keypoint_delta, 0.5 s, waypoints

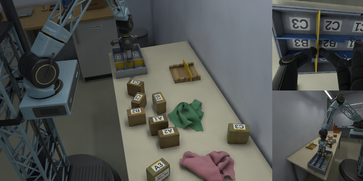R -135 946 1565, -2 100 9, -16 -10 98, 2, tips 0 -13 175, 30 103 173, 0 11 177, -30 104 173. Camera 1019, -5 61 79, 100 9 0

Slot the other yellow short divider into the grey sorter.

R530454490502500493492498508t500496500i500511492m500504500r500510493
